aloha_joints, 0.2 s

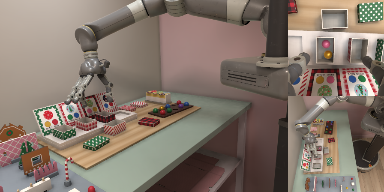R joints -30 69 44 56 -59 91 -83, 473 541 132, -23 -3 -97, -50 86 9, 111, tips 0 -67 177, 30 124 157, 0 67 179, -30 123 158. Torso joints 794. Base. Camera -497 637 371, 93 -29 -24, -31 -95 -5
[-0.520, 1.197, 0.769, 0.981, -1.026, 1.582, -1.454, 0.73, 0.000, -0.067, 0.177, 0.030, 0.124, 0.157, 0.000, 0.067, 0.179, -0.030, 0.123, 0.158, 0.794, 0.000, 0.000, 0.000]

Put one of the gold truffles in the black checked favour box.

[-0.426, 1.137, 0.795, 1.126, -0.926, 1.409, -1.080, 0.85, 0.000, -0.078, 0.176, 0.030, 0.124, 0.158, 0.000, 0.076, 0.178, -0.030, 0.125, 0.157, 0.793, 0.000, 0.000, 0.000]
